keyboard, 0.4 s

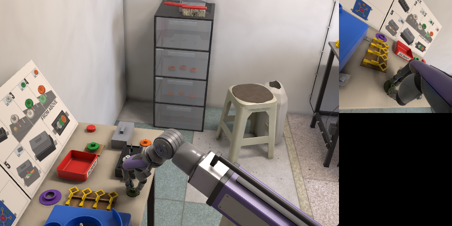R -86 802 872, -1 100 0, -84 0 54, 12, tips 15 34 122, 24 61 123, 7 61 123, -8 30 72, -18 30 64. Base. Camera 827, 2 52 85, 100 -3 0

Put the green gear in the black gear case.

> a11 r40 w15 z11 thumb 0 -3 0 index 0 3 0 middle 0 4 0 ring 0 1 6 little -1 2 6
